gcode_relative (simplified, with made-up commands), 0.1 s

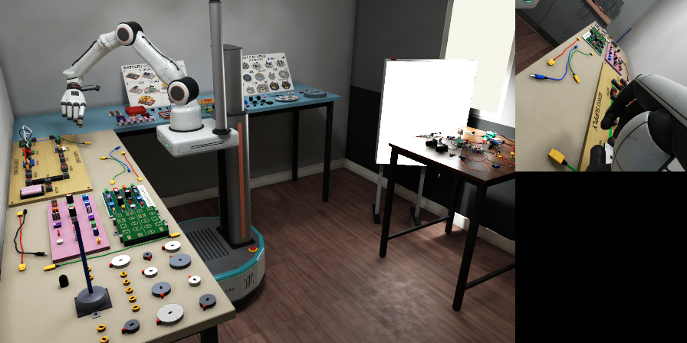R 523 -234 941, 17 23 -96, 3 97 23, 15, tips 24 41 155, 24 93 156, 9 62 105, -14 57 93, -30 55 84. Base. Camera 618 1889 1516, -41 -83 -39, -89 45 -2

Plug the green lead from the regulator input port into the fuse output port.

G91 G1 X-2.5 Y-3.7 Z-10.6 A0.2 B1.8 C0.1 S14.7
